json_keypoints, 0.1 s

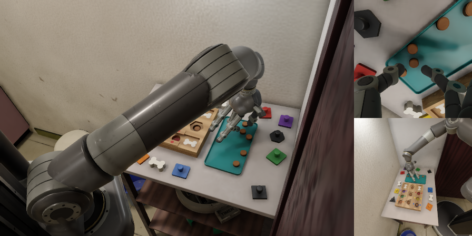R 650 252 52, -1 0 -100, -100 -3 1, 33, tips 0 -29 176, 30 125 157, 0 27 178, -30 124 157. Base. Camera 234 -392 914, 16 67 -72, 93 -36 -12
{"arm": {"points": [651.4, 251.5, 171.7, 676.8, 252.7, 51.4, 623.4, 250.9, 52.0], "thumb": [0.0, -29.4, 175.8], "index": [30.3, 124.8, 157.0], "middle": [0.0, 27.2, 178.1], "ring": [-30.3, 124.5, 156.8]}, "base": [0.0, 0.0, 0.000]}

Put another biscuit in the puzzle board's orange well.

{"arm": {"points": [650.4, 252.1, 165.9, 676.8, 253.2, 45.9, 623.3, 251.5, 46.0], "thumb": [0.0, -28.7, 175.7], "index": [30.3, 124.8, 157.2], "middle": [0.0, 27.3, 178.0], "ring": [-30.3, 124.5, 156.7]}, "base": [-0.1, 0.0, 0.000]}
